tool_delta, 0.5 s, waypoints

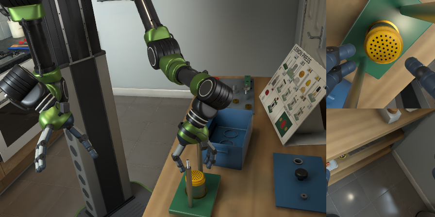R -287 454 620, 29 71 -64, -68 -32 -66, 126, tips 0 -75 146, 12 74 147, -12 74 147. L 41 587 721, 1 100 -3, -97 0 -23, 62, tips 0 40 145, 12 -39 146, -12 -39 146. Base. Camera 707, -4 47 88, 100 9 0

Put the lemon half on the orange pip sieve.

R500499499i500500500m500500500 L333399455486553477499t500499500i500500500m500500500 B500500500
